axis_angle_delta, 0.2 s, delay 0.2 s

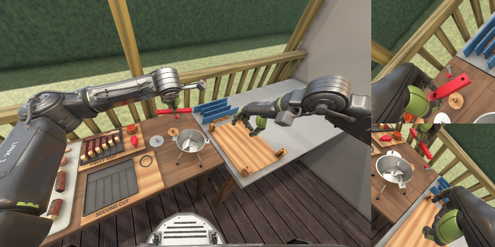R 399 -227 215, 0 0 -100, 82 57 0, 27, tips 15 22 124, 21 94 126, 6 33 110, -12 70 122, -28 72 109. L 533 38 201, 5 1 -100, -99 -11 -5, 7, tips 15 -31 124, 16 -61 125, 7 -45 62, -10 -43 56, -22 -41 51. Base. Camera 102 -3 559, 69 -1 -72, -2 -100 0

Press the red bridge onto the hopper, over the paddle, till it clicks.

right position: 0.0 0.0 0.0; gripper: 2.6; thumb: 0.0 0.0 0.0; index: 0.0 0.0 0.0; middle: 0.0 0.0 0.0; ring: 0.0 0.0 0.0; little: 0.0 0.1 0.0
left position: -7.4 -4.6 1.1; rotation: 0.01 0.05 -1.00 7.4; gripper: 0.0; thumb: 0.2 -1.6 -0.6; index: 0.2 1.5 -0.6; middle: 0.0 0.0 0.0; ring: 0.0 0.0 0.0; little: 0.1 0.0 0.0
base: 0.0 0.0 0.0
